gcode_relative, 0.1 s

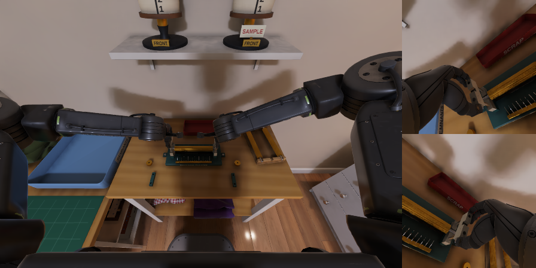R 497 -71 125, 0 0 -100, 99 -10 0, 47, tips 13 8 105, 20 75 105, 5 60 104, -8 34 50, -18 34 45. L 498 142 125, 0 0 -100, -100 -10 0, 53, tips 13 -6 104, 20 -74 105, 5 -68 105, -8 -34 49, -17 -33 45. Base. Head 0 49. Camera 132 1 586, 66 0 -75, 0 -100 0

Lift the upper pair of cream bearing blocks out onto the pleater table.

T1 G91 G1 X-10.8 Y-5.3 Z7.3 A0.0 B0.0 C0.0 S34.9
T1 M100 (thumb) -0.1 -1.6 -0.1
T1 M100 (index) 0.1 1.0 0.0
T1 M100 (middle) -0.5 2.0 -0.1
T2 G91 G1 X-10.5 Y5.1 Z7.2 A0.0 B0.0 C0.0 S38.2
T2 M100 (thumb) 0.2 1.3 0.0
T2 M100 (index) 0.4 -1.0 0.0
T2 M100 (ring) -0.5 -0.4 1.1
